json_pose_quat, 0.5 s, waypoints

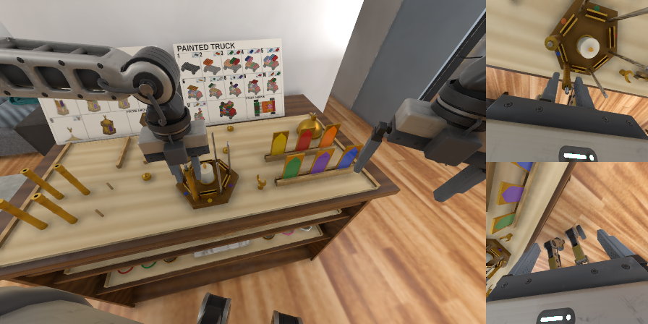R 359 -203 194, 0 0 -100, -31 -95 0, 110. L 341 187 127, 0 0 -100, 42 -91 0, 30. Base. Head 12 46. Camera 119 17 428, 68 14 -72, 21 -98 0
{"right": {"position": [0.359, -0.203, 0.194], "rotation": [0.002, -0.988, 0.157, -0.001], "gripper": 0.110}, "left": {"position": [0.341, 0.187, 0.127], "rotation": [0.002, 0.977, 0.213, -0.001], "gripper": 0.030}, "base": [0.000, 0.000, 0.000], "head": [0.209, 0.801]}

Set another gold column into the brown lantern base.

{"left": {"position": [0.339, 0.200, 0.210]}, "head": [0.211, 0.800]}
